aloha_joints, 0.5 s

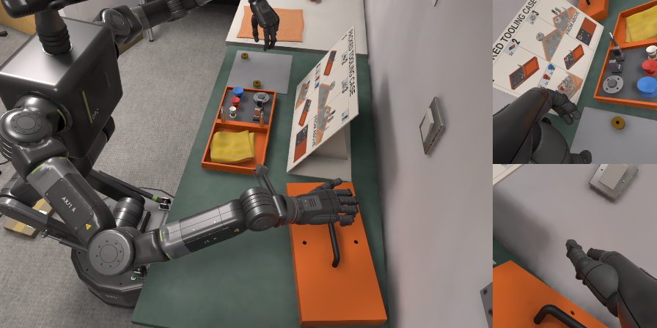R joints 69 34 -47 72 57 -37 8, 742 -191 118, 44 26 -86, 82 27 51, 0, tips 64 95 79, 23 77 104, 5 80 109, -13 75 104, -31 66 90. L joints 51 71 -17 86 97 -88 -37, 477 456 152, 0 0 -100, -71 70 0, 46, tips 15 -16 124, 23 -77 125, 6 -77 125, -10 -40 66, -21 -39 60. Torso joints 211. Base. Camera 620 -692 862, -11 63 -77, 99 17 0
[0.892, 1.238, -0.298, 1.509, 1.686, -1.529, -0.647, 0.48, 0.015, -0.016, 0.124, 0.023, -0.077, 0.125, 0.006, -0.077, 0.125, -0.010, -0.040, 0.066, -0.021, -0.039, 0.060, 1.201, 0.591, -0.828, 1.251, 0.992, -0.650, 0.134, 0.00, 0.064, 0.095, 0.079, 0.023, 0.077, 0.104, 0.005, 0.080, 0.109, -0.013, 0.075, 0.104, -0.031, 0.066, 0.090, 0.211, 0.000, 0.000, 0.000]

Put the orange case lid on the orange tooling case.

[0.890, 1.239, -0.298, 1.509, 1.687, -1.528, -0.648, 0.48, 0.015, -0.016, 0.124, 0.023, -0.077, 0.125, 0.006, -0.077, 0.125, -0.010, -0.040, 0.066, -0.021, -0.039, 0.059, 1.217, 0.566, -0.848, 1.158, 1.059, -0.600, 0.046, 0.00, 0.064, 0.095, 0.079, 0.023, 0.077, 0.103, 0.005, 0.080, 0.110, -0.013, 0.074, 0.104, -0.031, 0.066, 0.090, 0.212, 0.000, 0.000, 0.000]
